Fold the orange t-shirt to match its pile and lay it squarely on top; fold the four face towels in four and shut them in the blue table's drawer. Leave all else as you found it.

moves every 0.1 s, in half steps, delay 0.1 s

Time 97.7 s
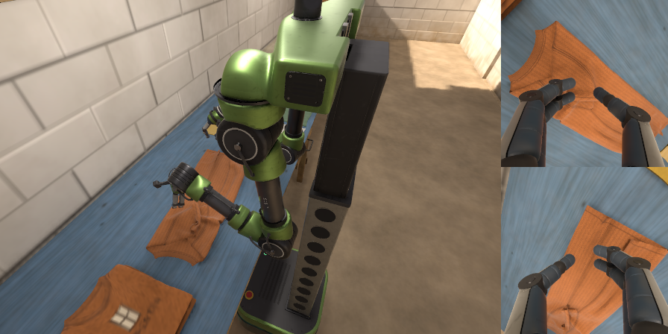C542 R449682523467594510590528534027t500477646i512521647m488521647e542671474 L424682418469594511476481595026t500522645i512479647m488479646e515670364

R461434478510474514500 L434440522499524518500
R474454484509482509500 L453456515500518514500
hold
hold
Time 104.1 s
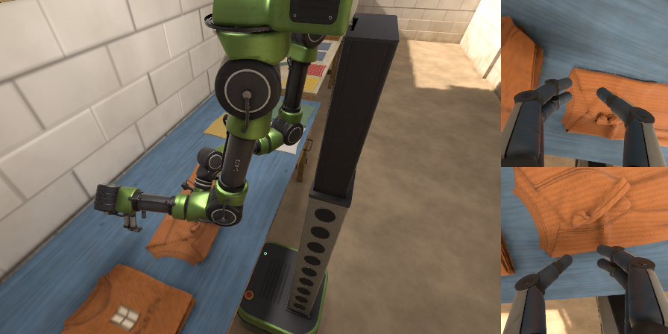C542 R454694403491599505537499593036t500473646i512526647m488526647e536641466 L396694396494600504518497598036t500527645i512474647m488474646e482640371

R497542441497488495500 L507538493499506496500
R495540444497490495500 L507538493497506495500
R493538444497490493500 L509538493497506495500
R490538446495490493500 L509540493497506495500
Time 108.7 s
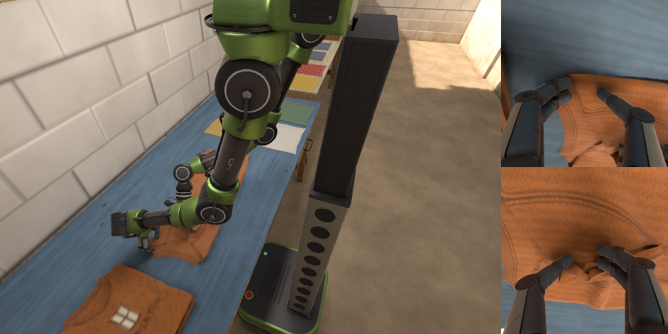C542 R436722416500600500507500600036t500473646i512526647m488526647e514636461 L400725395500600500526500597036t500527646i512474647m488474646e475638372

R534502501
R532502501
R533502499
R533500499
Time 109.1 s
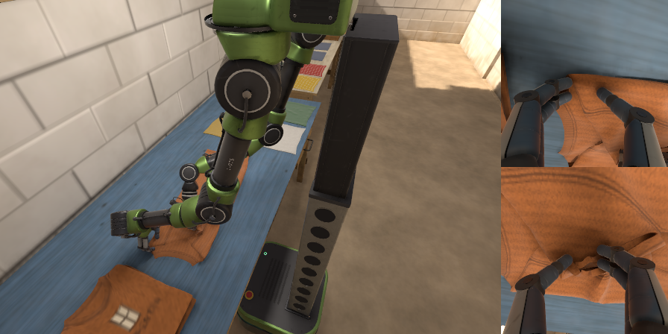C542 R441722416500600500507500600036t500473646i512526647m488526647e519638463 L400725395500600500526500597036t500527646i512474647m488474646e475638372

R533502499
R532502501
R532502501
R532500501
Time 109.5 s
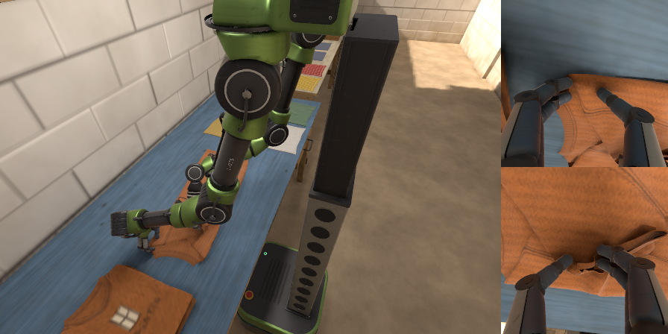C542 R446722416500600500507500600036t500473646i512526647m488526647e524639464 L400725395500600500526500597036t500527646i512474647m488474646e475638372

R533500499 Lt500502500
R533500499
R533502499
R532502501
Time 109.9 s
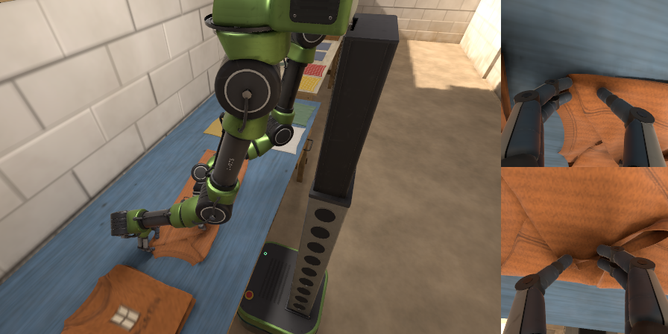C542 R452721416500600500507500600036t500473646i512526647m488526647e530640466 L400725395500600500526500597036t500527645i512474647m488474646e475638372

R532502501
R532500501 Lt500501500
R531498499
R527490494500502500500
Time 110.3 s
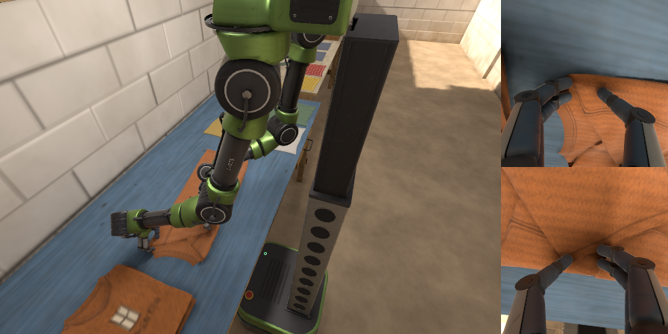C542 R457721416500600500507500600036t500473646i512526647m488526647e534641468 L400725395500600500526500597036t500527645i512474647m488474646e475638372

R520478491500504500500
R514468488500506500500
R510464485500506500500
R510464485500506500500
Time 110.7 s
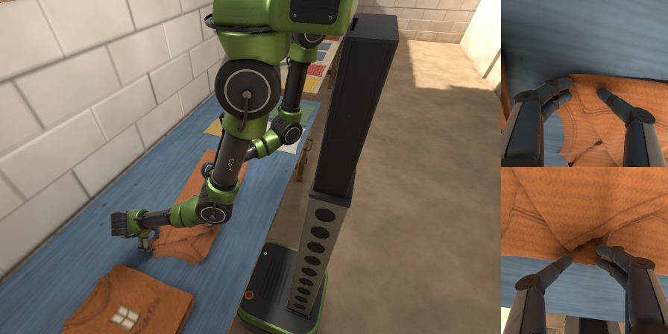C542 R460717414500600500510500600036t500473646i512526647m488526647e538641469 L400725395500600500526500597036t500527645i512474647m488474646e475638372

R509466481500506500500
R496478463500508500500
R481490438500508500500
R470498420500510500500
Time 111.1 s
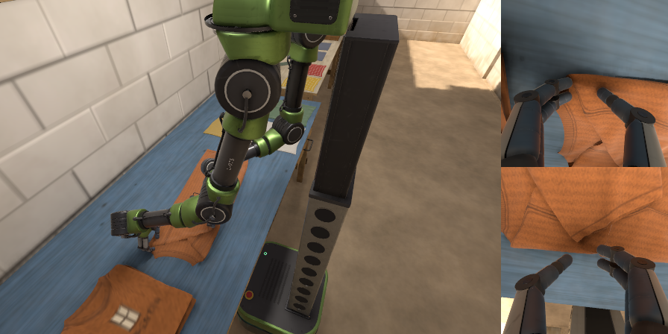C542 R461712410500600500514500599036t500473646i512526647m488526647e536641468 L400725395500600500526500597036t500527645i512474647m488474646e475638372

R465500414500510500500
R465500414500510500500
R465500414500510502500
R467500416498512502500 Lt500500501
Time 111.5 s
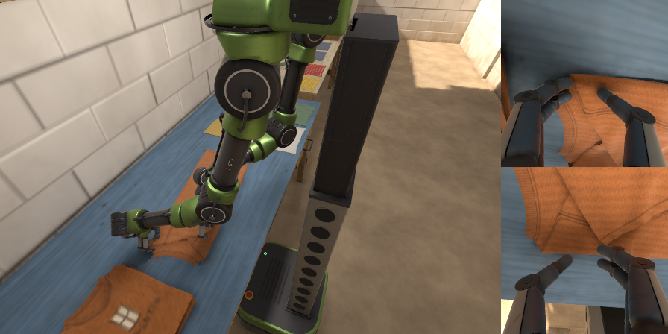C542 R454712395500600500520500598036t500473646i512526647m488526647e526639459 L400725395500600500526500597036t500528645i512474647m488474646e475638372

R468500420498510502500
R478500444
R490500472500504500500
hold
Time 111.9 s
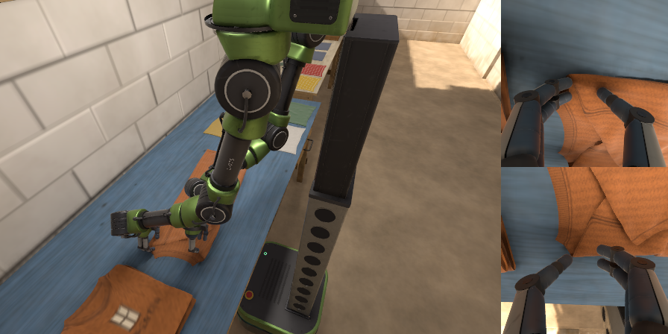C542 R449712383500600500525500597036t500473646i512526647m488526647e519636452 L400725395500600500526500597036t500527646i512474647m488474646e475638372

hold
hold
hold
R500502500
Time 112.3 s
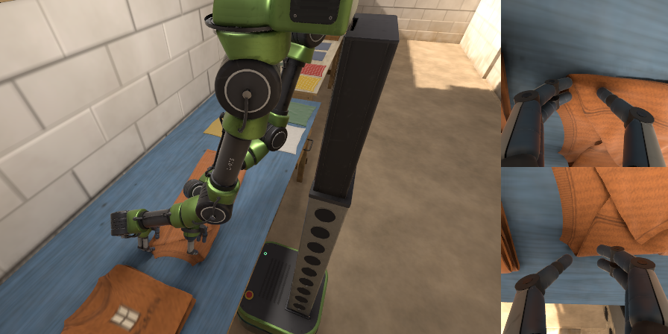C542 R449711382500600500526500597036t500473646i512526647m488526647e519636452 L400725395500600500526499597036t500527646i512474647m488474646e475638372

R500508500
R502520500 Lt500500499
R504532501
R506538499
R504540499
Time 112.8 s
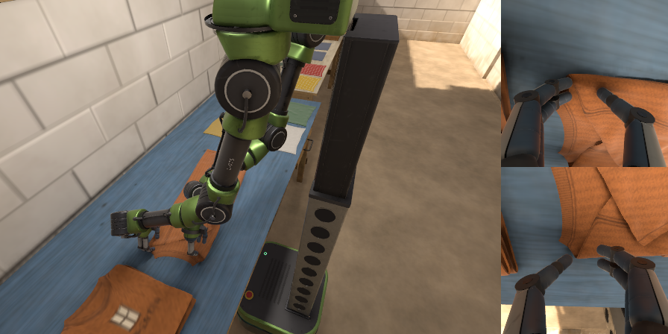C542 R449715382500600500526500597036t500473646i512526647m488526647e518636451 L400725395500600500526500597036t500527645i512474647m488474646e475638372

R504540501
R504536501
R504530501 L502504500
R502526500 Lt500500501
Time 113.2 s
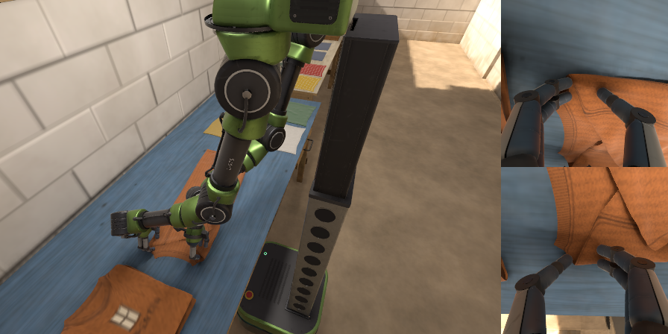C542 R450721382500600500526500597036t500473646i512526647m488526647e517635450 L400725395500600500526500597036t500527645i512474647m488474646e475638372

R502524500
R502520500
hold
hold
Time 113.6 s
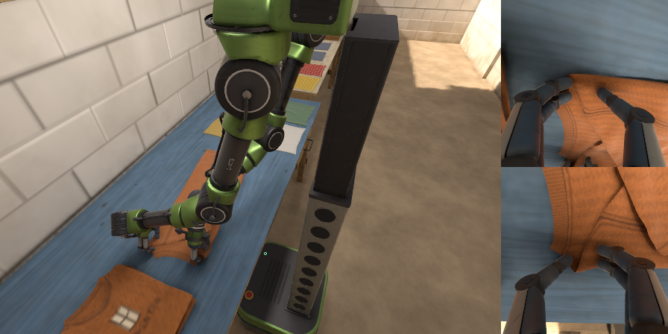C542 R450725382500600500526500597036t500473646i512526647m488526646e516634449 L400725395500600501526499597036t500527646i512474647m488474646e475638372

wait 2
Rt500505500i500496500m500496500 Lt500496500i500505500m500503500
Rt500506500i500495500 Lt500495500m500504500
Rt500506500m500496500 Lt500495500i500505500
Rt500506499i500495500m500496500 Lt500495500i500505500m500504501
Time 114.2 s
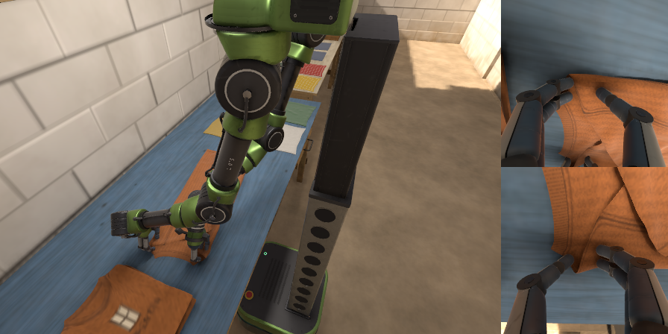C542 R450725382500600500525500597029t500478646i512524646m488524646e516634449 L400725395500600501526499597030t500524646i512478647m488477646e475638372

Rt500506499i500495500m500496500 Lt500495500i500505500m500504501
Rt500505500 Lt500495500i500506500m500505500
Rt500504500i500495500m500496500 Lt500495500i500506500m500506500
Rt500504500 Lt500495500i500506500m500506500
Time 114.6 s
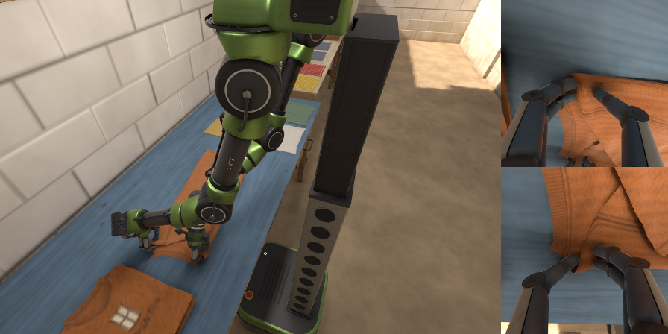C542 R450725382500600500526500597019t500484645i512520646m488520646e516634449 L400725395500600501526499597020t500520646i512483647m488481647e475638372

Rt500505500i500495500m500497501 Lt500494500i500506500m500506500
Rt500505500i500495500m500497501 Lt500494500i500506500m500506500
Rt500505500i500495500m500496500 Lt500494499i500507499m500506499
Rt500505500i500495500m500495500 Lt500499499i500507499m500506499
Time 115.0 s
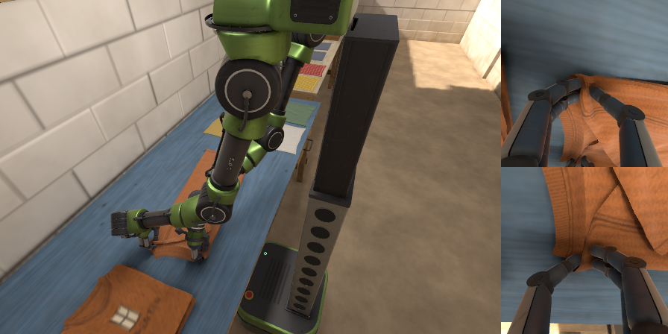C542 R450725382500600500526500597011t500489646i512516647m488517647e516634449 L400725395500600501526499597010t500515646i512489648m488488647e475638372

Rt500505500i500495500m500495500 Li500507499m500506499
Rt500505500i500495500 Li500507499m500505500
Rt500506500i500494500m500495500 Li500507499m500505500
Rt500506500i500494500m500495500 Li500507499m500505500
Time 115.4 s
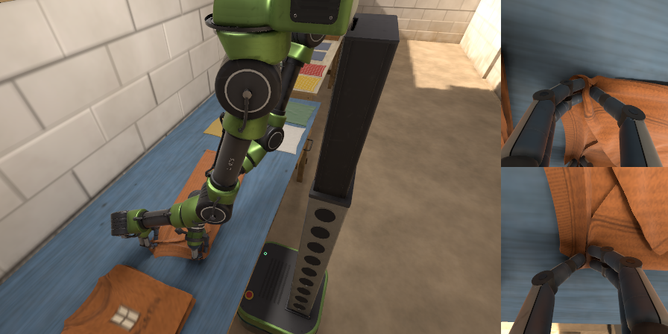C542 R450725382500600500526500597003t500493646i512513647m488514647e516634449 L400725395500600500525500597006t500516646i512493648m488493647e475638372

Rt500503499i500498499m500495500 Lt500499500m500506500
Rt500501499m500494500 Lt500496499i500505498m500503499
Rm500493500 Lt500489496i500509495m500507496
Rt500505498i500496499m500496499 Lt500483493i500513493m500512493
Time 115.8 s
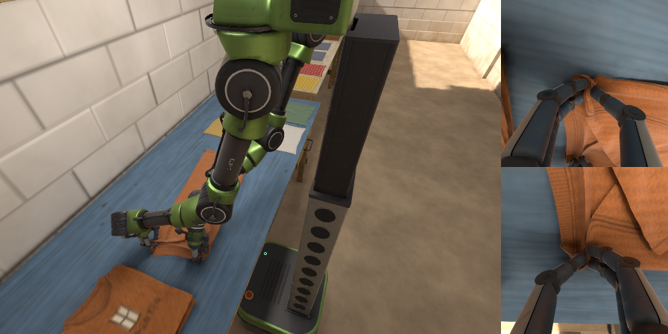C542 R450725382500600500525500597000t500494647i512512647m488511648e516634449 L400725395500600500525500597003t500516646i512496647m488496647e475638372

Rt500512495i500491497m500493496 Lt500483493i500514493m500512494
Rt500517491i500487495m500489494
Rt500519490i500486494m500487494
Rt500518490
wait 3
R504492511 L503490509
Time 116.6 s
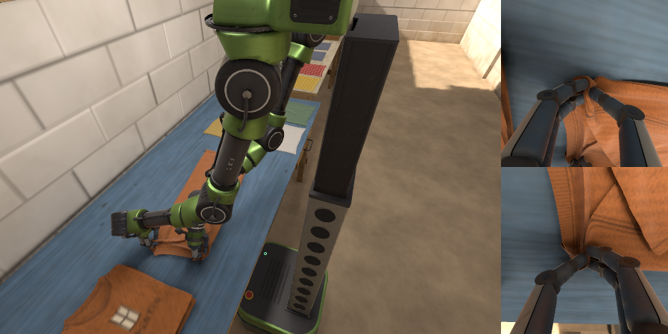C542 R450725382500600500526500597000t500496646i512511647m488510647e516634449 L400725395500600500525500597000t500514645i512497647m488498646e475638372

R507480519 L505478519
R508468528 L508468528
R511464530t500516491 L509462530
R513460536498500502500 L513460536498500502500
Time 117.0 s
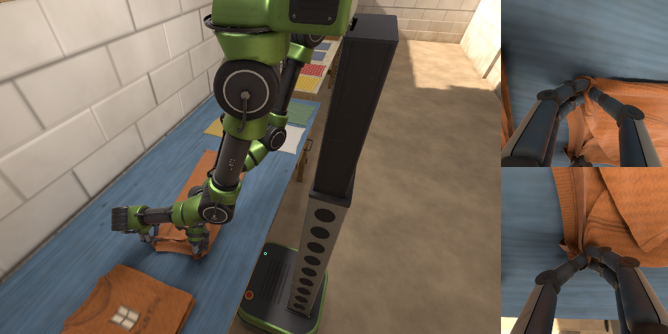C542 R451720386500600500526500597000t500497645i512510647m488510647e520637453 L401720399500600500525500597000t500514645i512497647m488498646e478639373

R514458543496500501500 L514456543496500501500
R515456549494500501500 L513456547494500501500
R515454549494500501500 L513454549494500501500
R515456549494500501500 L515454549494500501500
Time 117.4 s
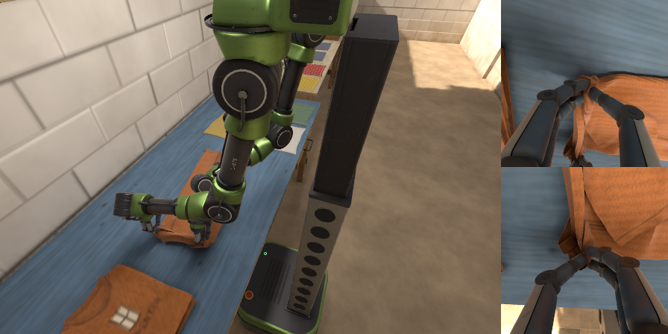C542 R453712394499600496526504597000t500497645i512510647m488510647e528639461 L403712406499600497526503597000t500513645i512497647m488498646e482639374

R515456547494500501500 L515454549494500501500
R515456549494500501500 L515454547494500501500
R515454549496498501500 L513454547493500503500
R513456549496500501500 L515454549
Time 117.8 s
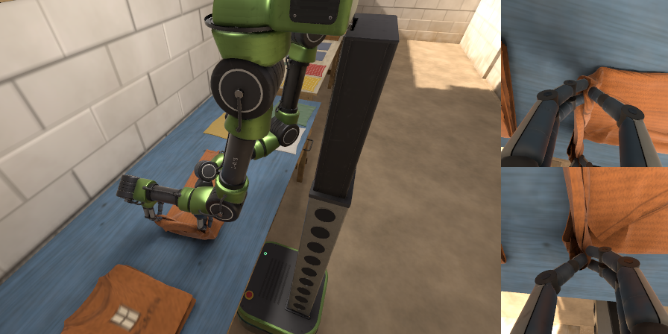C542 R455704402498600493525508596000t500497645i512510647m488510647e535641467 L405704414498600493525507596000t500513645i512497647m488498646e483640376

R515456549494500501500 L515454549496500501500
R515456549494500501500 L515456549494500501500
R515454549493500503500 L513454549494500501500
R513456547 L513454549494500501500
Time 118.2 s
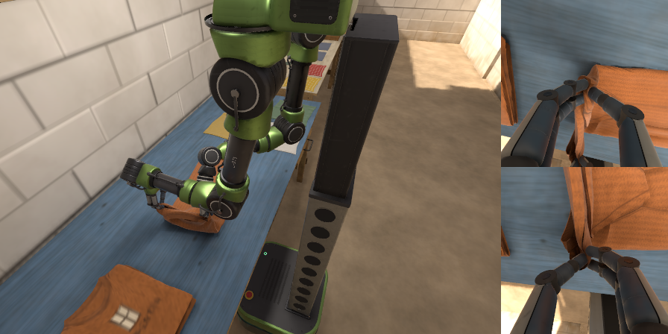C542 R457696410497599489525512596000t500497645i512510647m488510647e541642471 L407696423497599489525511596000t500513645i512497647m488498646e483640378

R515456547494500501500 L513454549494500501500
R513456547494500501500 L515456547493500503500
R513458547494500501500 L513458545493500503500
R513460545493500503500 L513458545493500503500
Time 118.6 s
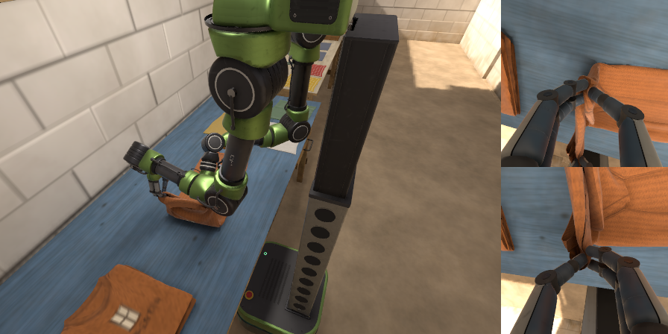C542 R459688418496599485525516595000t500497645i512510646m488510646e547642473 L409688431496599485525515596000t500513645i512497647m488499646e482639381

R513460545494500501500 L513458545492500501500
R514460543492500501500 L513458545492500501500
R513460545492500501500 L513458545492500501500
R513460545491500503500 L511458544493498503500
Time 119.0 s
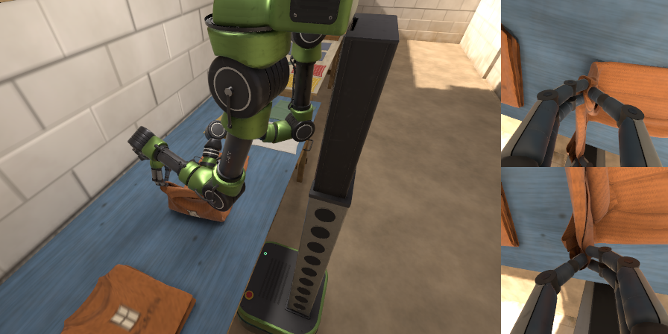C542 R461680426495598480525521595000t500497645i512510646m488510646e552641474 L411680439495598480525520595000t500513645i512497647m488499646e480638385

R513460545493500503500 L513458545493498503500
R514460543494500501500 L514458543491500503500m500510495
R514458543494500501500 L513458545492500501500
R513458545492498501500 L514458543492500501500
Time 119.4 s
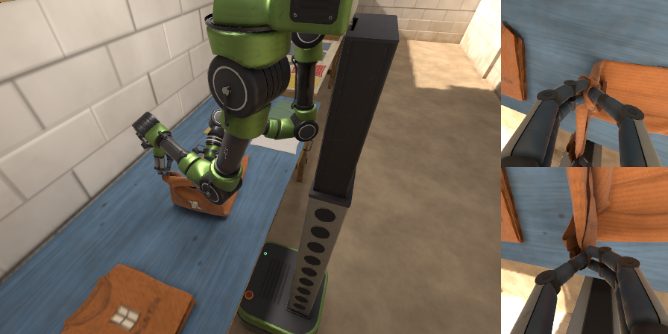C542 R464673434493597475525526593000t500497645i512510646m488510646e555641473 L413673446493597476524525594000t500513645i512497647m488499646e477636390

R513460545491500503500 L513458545492500501500
R513460545493500503500 L513458545491500503500
R513460545493500503500 L513460545491500503500
R513464547492500501500 L515464547491500503500
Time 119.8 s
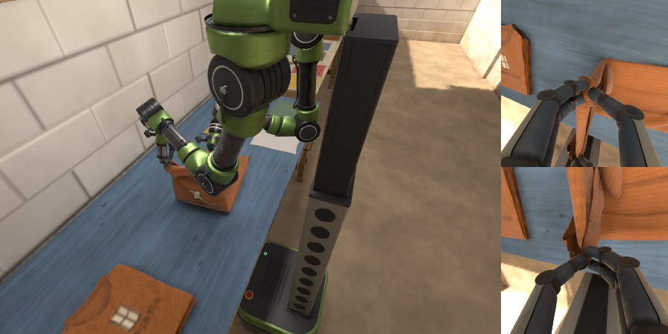C542 R466665442491595471524530592000t500497645i512510646m488510646e558641472 L415665454492595471524530592000t500513645i512497647m488499646e474633397

R514470551490500500500 L516468551491500503500
R516474555490500502500 L516470555490500502500
R518474555490500502500 L516472555490500502500
R518474555490500502500 L516472555490500502500
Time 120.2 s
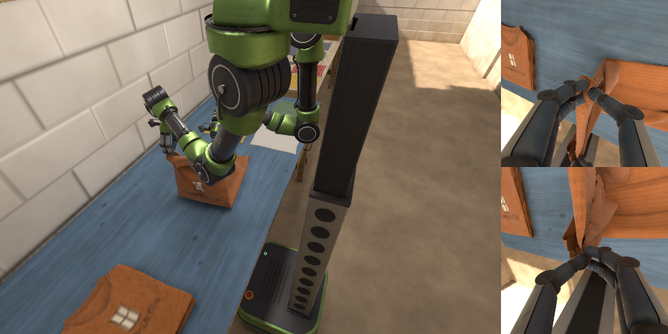C542 R468660451490593464524537590000t500497645i512510646m488510646e558641469 L418660463491593465523536590000t500513645i512498647m488499646e472630405

R516476553491498503500 L516474553491500503500
R511484536 L513482536493500503500
L507492519
R504498503500500500500
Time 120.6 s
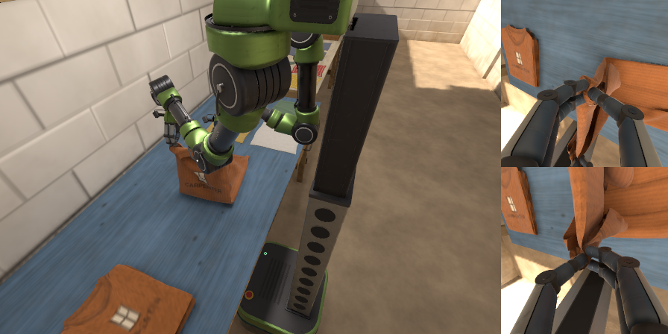C542 R470656458489591461523541588000t500497645i512510646m488510646e557641468 L419656470490591461523541588000t500513645i512498647m488499646e470626412

R502500498
hold
hold
hold
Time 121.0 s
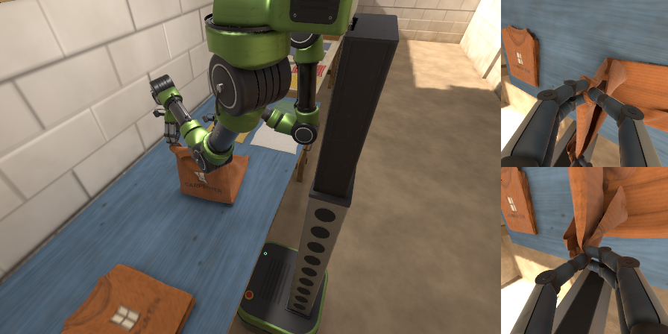C542 R470656458489591461523541588000t500497645i512510646m488510646e557641468 L419656470490591461523541589000t500513645i512498647m488499646e470626412

hold
hold
hold
hold
